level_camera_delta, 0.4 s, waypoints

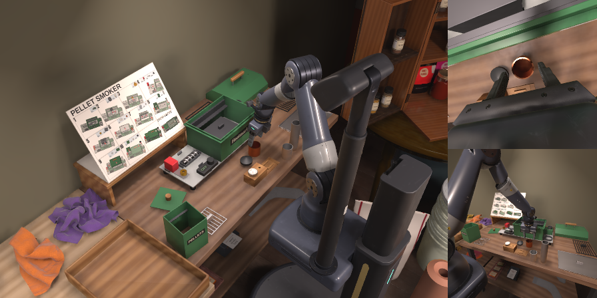R 119 1193 1407, -16 98 12, 61 0 79, 66. Base. Camera 1278, -1 66 75, 100 1 0

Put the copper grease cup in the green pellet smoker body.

R499539501501500501500 B500500500
